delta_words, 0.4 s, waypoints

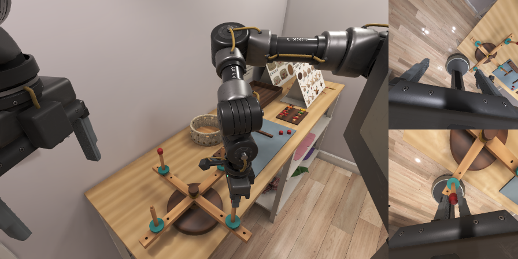R 90 531 388, 0 100 0, -5 0 100, 21. L -179 201 177, 0 100 0, 28 0 96, 110. Camera 1552, -3 58 82, 100 5 0

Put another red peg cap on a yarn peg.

R down 6 tipaway 0 close 21 L away 1 tipaway 0
